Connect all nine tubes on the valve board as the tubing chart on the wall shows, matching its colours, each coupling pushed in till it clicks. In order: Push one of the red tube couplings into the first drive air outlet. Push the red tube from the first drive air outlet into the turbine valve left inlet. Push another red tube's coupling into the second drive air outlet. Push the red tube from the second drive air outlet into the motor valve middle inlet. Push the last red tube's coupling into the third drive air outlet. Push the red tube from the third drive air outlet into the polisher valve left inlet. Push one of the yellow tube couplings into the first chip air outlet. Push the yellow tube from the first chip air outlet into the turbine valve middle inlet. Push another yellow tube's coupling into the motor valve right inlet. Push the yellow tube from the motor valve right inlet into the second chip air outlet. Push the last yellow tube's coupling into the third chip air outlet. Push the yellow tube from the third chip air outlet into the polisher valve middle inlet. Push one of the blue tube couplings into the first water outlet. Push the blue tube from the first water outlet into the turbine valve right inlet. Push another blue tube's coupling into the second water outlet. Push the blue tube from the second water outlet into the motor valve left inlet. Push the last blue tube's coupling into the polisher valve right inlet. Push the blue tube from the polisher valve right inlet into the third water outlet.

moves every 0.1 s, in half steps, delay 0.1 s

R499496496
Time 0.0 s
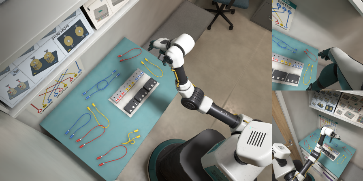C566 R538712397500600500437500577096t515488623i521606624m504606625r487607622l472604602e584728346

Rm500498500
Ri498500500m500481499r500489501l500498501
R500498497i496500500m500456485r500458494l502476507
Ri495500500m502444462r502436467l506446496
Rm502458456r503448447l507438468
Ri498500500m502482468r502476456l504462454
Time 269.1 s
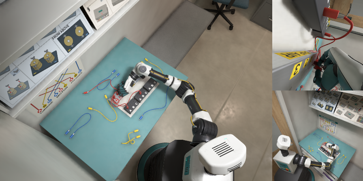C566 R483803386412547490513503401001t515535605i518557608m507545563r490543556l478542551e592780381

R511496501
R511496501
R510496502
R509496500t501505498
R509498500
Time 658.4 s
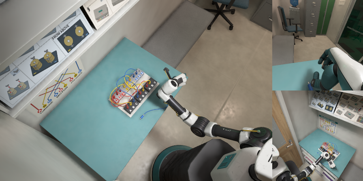C566 R584798411497586551594486530013t517527606i517568608m506544575r490540566l478539559e612786322

R486532459501530520500
R492516475501518510500
hold
hold
hold
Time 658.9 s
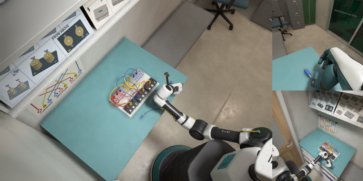C566 R581807403496585553600499509013t517527606i517568608m506544575r490540566l478539559e609785319

hold
hold
R502496496
hold
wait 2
R491518521501510502500
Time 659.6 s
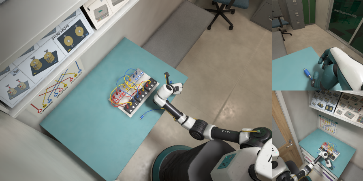C566 R581806403496585553600499509013t517527606i517568608m506544575r490540566l478539559e610785319

R484540540500518503500
R485548541500516503500
R491542526
R497530508
R499516498
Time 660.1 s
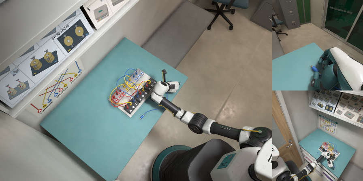C566 R579815411500585553600500499013t517527606i517568608m506544575r490540566l478539559e607779327

R499508496
R499504498
hold
hold
R500500497
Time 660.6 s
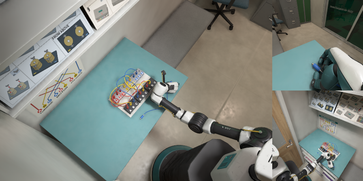C566 R578818411499585553600501500013t517527606i517567607m506544575r490540566l478539559e607778328

Rr500500501
hold
Rt500504500i500495500
hold
Rt500504500
Ri500496500
Rt500502500i500496500
Rt500498500i501496500
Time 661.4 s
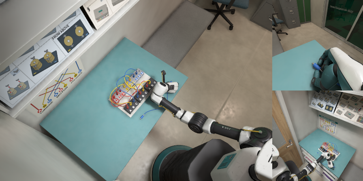C566 R578818411499585553600501500006t517531606i518562607m506544575r490540567l478539559e607778328

Rt500496500i501496500
Ri501496500
Ri500496500
Ri500496500
Ri500496500
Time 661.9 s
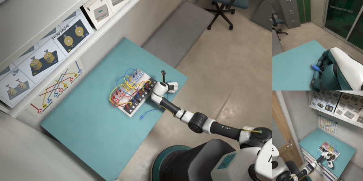C566 R578818411499585553600501500007t518528606i519556608m506544575r490540567l478539559e607778328

Ri499500500
Rt500503499i500499499m500500499r500500499
Rt500506499i500497498m500500497r500500497l501500497
Rt500507498i501495497
Rt500504498m500500497r500500497
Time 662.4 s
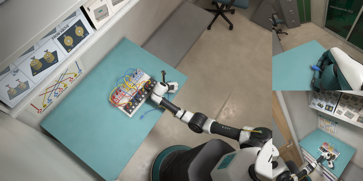C566 R578818411499585553600501500003t518531606i519555607m507544573r490540565l479539558e607778328

Rt500505498i501493497m500500497r500500497l501501497
Rm500500497r500500497
Rm500500497r500500497
Rt501505498i502491497m500500497r500500497l500500498
hold
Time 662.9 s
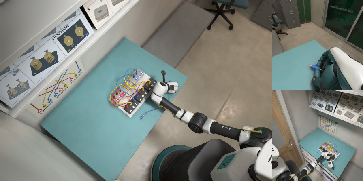C566 R578818411499585553600501500001t518533606i519556608m507544568r490540561l479540554e607778327

Ri502491496m500500497r500501497l500500498
hold
Rt500506497i500490494m500500497l500501499
Rr499501498l500501499
hold
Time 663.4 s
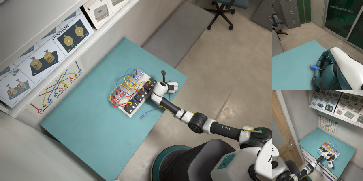C566 R578818411499585553600501500001t518533606i518555609m507544564r490541557l479541552e607778327

R500498497
R502480496
R500458497499498498500
R499438498494490500500t501505497i502491495m500501499r500501499l500501500
R499434498489480499500t500503498i501493496m500501500r500501500
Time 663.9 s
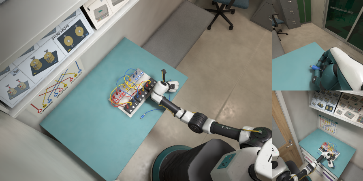C566 R578814411499585552600500501001t517533607i518555609m507544563r490542556l478541551e607778327

R497448497479462497500t500502499i501493497m500500501r500500501l500500501
R497464497474448494500m500499503r500500502l501499502
R497472497472440492500r500499502
R499474493475438492500m500500502r500500502
R499472490478434493500
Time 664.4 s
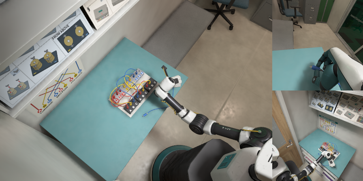C566 R577804410486594532592501538001t517533607i518555610m507544566r490542558l479541553e609781326

R500474487481434490500
R498474488484434490500t501503498l500500501
R497476487484432490500
R495474485488432492500
R497476484491432492500m500500501
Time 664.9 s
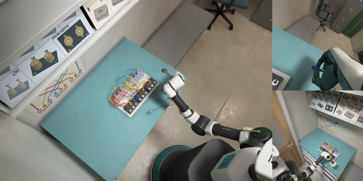C566 R576798407482598506557505582002t518533607i518555610m507544566r490542559l478541554e614786325

R496476483494432492500t500502498
R493476482496430493500
R492476481499430493500
R489476481500430494500
R489476481505430496500
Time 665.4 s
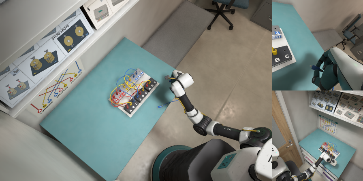C566 R575793402489599494501507600002t518533607i518555610m507544567r490542559l478541554e618788326

R486476480507430496500
R487478482512432498500
R484480482514434498500
R483482483516434497500i502493495
R483484486517432499500i502493496
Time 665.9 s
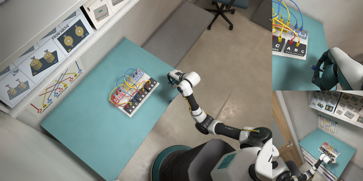C566 R571789399495600497445499584002t518533607i518555610m507544567r490542559l478541554e622790328

R481486490520434499500
R479488491521434500500
R478490493523434499500t500503498i500492495m500500499r500500499l501500499
R476490494524434501500t500504498m500500498
R476492497525436502500i501491495m500500497r500501498l500500498
